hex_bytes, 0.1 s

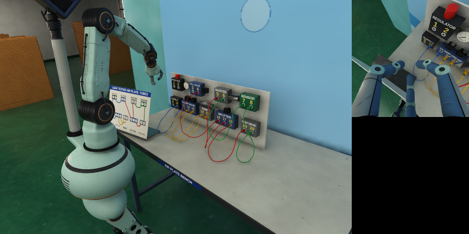R -162 381 1445, 0 78 62, 76 41 -51, 30, tips 0 -23 147, 20 12 147, -20 12 147. Base. Camera 738, -3 41 91, 100 7 0

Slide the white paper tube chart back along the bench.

800800800800800800C958008008008008008008008008007E98747FF
